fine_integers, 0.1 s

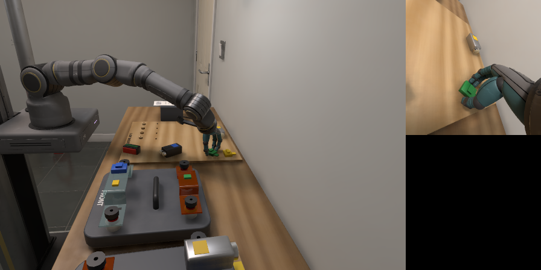R 635 -152 27, 0 0 -100, 71 71 0, 34, tips 12 16 104, 20 63 105, 6 63 105. Base. Camera 479 -910 424, 15 90 -40, 99 -14 5
63450,-15223,2696,-12053,-29011,19,3448,1222,1612,10401,2000,6294,10507,561,6346,10494,0,0,0

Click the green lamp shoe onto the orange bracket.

63465,-15211,2551,-12050,-29012,24,2944,1222,2012,10401,2000,5894,10507,561,5846,10494,1,6,-1
